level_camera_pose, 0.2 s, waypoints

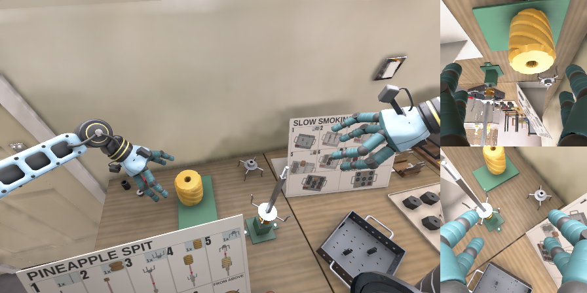R 279 309 291, -60 76 25, 38 0 92, 76, tips 19 -46 131, 19 46 131, -19 46 132, -19 -46 131. L -175 483 324, 56 83 1, -4 2 100, 112, tips 18 66 131, 19 -66 131, -19 -66 131, -19 66 131. Base. Head -13 47. Camera 687, 0 73 68, 100 0 0
R570577323440576525538500592076t500500500i500500500m500500500r500500500 L456621331556583501496502600112t500500500i500500500m500500500r500500500 B500500500 E500500

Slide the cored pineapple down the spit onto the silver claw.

L468626338557582503494500600112i500499500m500499500
